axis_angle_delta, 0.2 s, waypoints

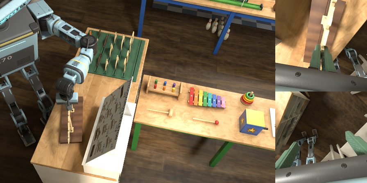R 434 -345 373, 0 0 -100, 0 -100 0, 110. L 541 110 194, 0 1 -100, -54 -84 -1, 5. Base. Camera 1369 -210 1567, -41 42 -81, 61 79 9

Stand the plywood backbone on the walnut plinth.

right position: -0.1 0.0 0.0; rotation: -0.30 -0.88 0.38 0.1
left position: -0.2 -0.2 -0.5; rotation: -0.09 -0.05 -0.99 0.5; gripper: 0.0
base: 0.0 0.0 0.0
